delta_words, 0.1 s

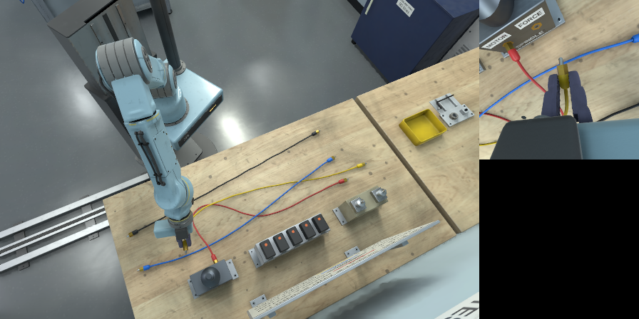R -151 882 134, 8 85 -53, -99 0 -16, 12. Camera 975, 1 91 42, 100 -1 0

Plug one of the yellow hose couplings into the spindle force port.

R right 13 near 20 ccw 9 close 12
